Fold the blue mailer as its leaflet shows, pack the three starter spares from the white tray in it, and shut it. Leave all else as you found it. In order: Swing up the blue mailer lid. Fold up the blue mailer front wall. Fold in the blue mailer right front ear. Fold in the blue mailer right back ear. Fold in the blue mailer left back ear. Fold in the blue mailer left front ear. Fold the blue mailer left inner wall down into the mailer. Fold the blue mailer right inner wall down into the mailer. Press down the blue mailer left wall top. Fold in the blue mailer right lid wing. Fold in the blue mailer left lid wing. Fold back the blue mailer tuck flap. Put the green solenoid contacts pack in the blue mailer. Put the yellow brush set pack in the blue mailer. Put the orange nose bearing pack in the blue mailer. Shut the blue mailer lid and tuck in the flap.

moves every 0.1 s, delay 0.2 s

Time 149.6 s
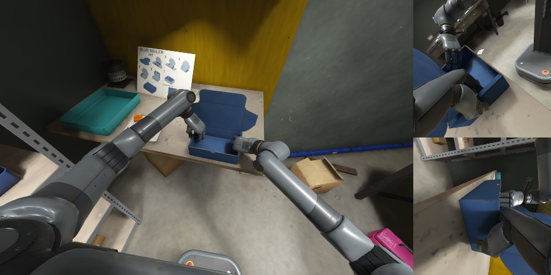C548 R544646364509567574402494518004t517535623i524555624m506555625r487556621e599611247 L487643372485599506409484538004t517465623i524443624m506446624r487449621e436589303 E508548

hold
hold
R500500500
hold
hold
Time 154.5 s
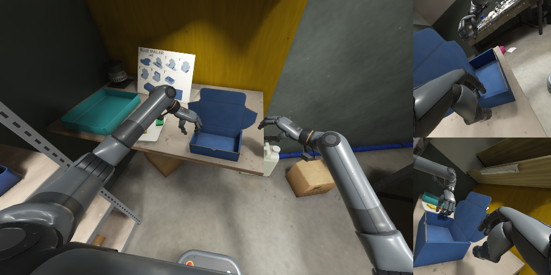C548 R565618357448575540458437565035t516521623i526572624m506573624r485573621e604610237 L483632373503600497400502494034t517479624i526427624m506431622r485427621e424595297 E508548

R498503506 Lr500498500
Lm500486506r500500499
Lm500485506
Lr500501500
Lm500484506
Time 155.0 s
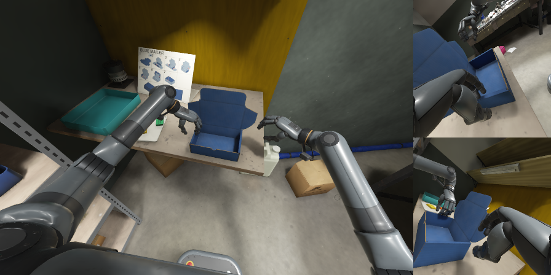C548 R565618358448575540458437565035t516521623i526572624m506573624r485573621e604610238 L483632373503600497400503494034t517479624i526427624m506430623r485427621e424595297 E508548

R502502507500501502500t500505500i500496500m500496500r500495500 L497514500t500495500i500504500m500498504r500504500
R505503516500505507500t500506500m500495500 L497507500m500502502r500505500
R508503523501508511500i500496500r501494500 L498500500t500495500i500504500m500504501r500505500
R509502525501509512500t500504500i500496500m500495500r501494500 L498492500t500496500i500504500m500504500r500505500
R508501523502510512500t500504500i500496500m500495500r501494500 L505488497499497501500t500498499i500501500m500501499
R508500521502510512500i500496500m500495500r501494500 L523491488502490499500t501490498i500505499m500503499
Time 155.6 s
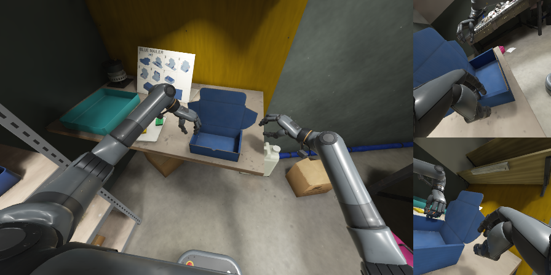C548 R568619365442567546474431568025t516527623i525568624m506567624r486566621e599613239 L482630372501600495400501494025t517474624i525432624m506433625r486432621e423594295 E508548

R506501523501509511500t500504500i500496500m500495500r501494500 L537499480504484499500t500501500i500500501m500501500
R497501529501506510500t500504500i500496500m500495500r501494500 L541504479504483498500t500498500i500501500m500501500
R492502529501504508500t500504500i500496500m500495500r501494500 L536513486503485499500t500492498i500505499m500503499
R494502517500502504500t500504500i500496500m500495500r501494499 L525532498500489502500t500502501i500501500m500500501
R498500505t500504500i500496500m500495500r500494499 L515543505499494504500m500500501
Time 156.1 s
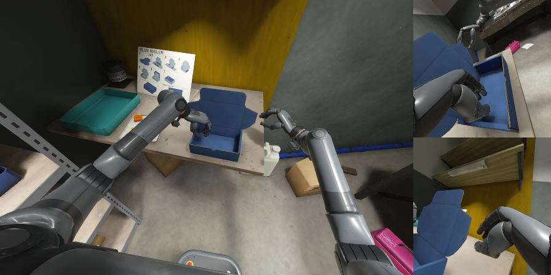C548 R568619380436553556498427568011t517533624i525561625m506559625r487556621e591615250 L501633364503600501406503467014t517466622i525436624m506436624r486434621e424602289 E508548

Rt500504500i500495500m500495500 L506541503m500499501
Rt500505500i500495500m500495500r500498500 L501533500
R500500499t500505500i500495500m500496500 L499524499
Rt500505500i500495500 L499515500
Rt500502500i500499500 L499513500
